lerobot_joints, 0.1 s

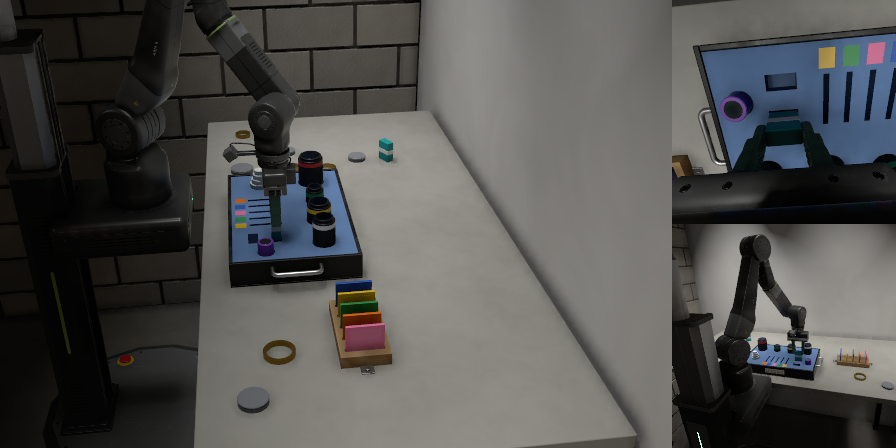R joints 26 31 109 -1 40 -25, 365 -219 109, -1 0 -100, 0 100 0, 39. Torso joints 485. Base. Camera 314 -1698 903, 11 87 -49, 99 -13 -1
{"j1.pos": 25.5, "j2.pos": 30.9, "j3.pos": 109.3, "j4.pos": -0.5, "j5.pos": 40.3, "j6.pos": -25.1, "grip.pos": 36, "t1.pos": 485.4, "forward.pos": 0.0, "left.pos": 0.0, "turn_left.pos": 0.0}

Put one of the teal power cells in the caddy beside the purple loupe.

{"j1.pos": 25.4, "j2.pos": 31.9, "j3.pos": 109.6, "j4.pos": -0.5, "j5.pos": 38.9, "j6.pos": -25.0, "grip.pos": 28, "t1.pos": 485.4, "forward.pos": 0.0, "left.pos": -0.1, "turn_left.pos": 0.0}
